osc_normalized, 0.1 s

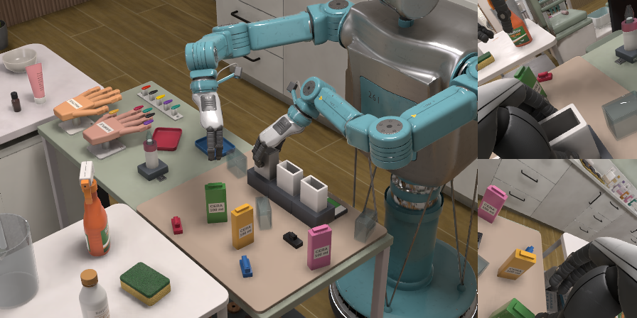R 634 -117 217, 0 0 -100, 56 83 0, 37, tips 15 21 124, 21 73 125, 4 73 125. L 459 -135 104, 1 -31 -95, -100 1 -1, 29, tips 15 -24 124, 21 -68 125, 4 -69 125. Base. Camera 1556 1146 1279, -51 -64 -57, -77 63 -3

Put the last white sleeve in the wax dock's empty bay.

[0.000, 0.000, 0.000, 0.000, 0.000, 0.000, 0.23, 0.000, 0.000, 0.000, 0.000, 0.000, 0.000, 0.000, 0.000, 0.000, -0.003, -0.001, 0.000, -0.001, 0.005, 0.001, 0.70, 0.000, 0.000, 0.000, 0.000, 0.000, 0.000, 0.000, 0.000, 0.000, 0.000, 0.000, 0.000]
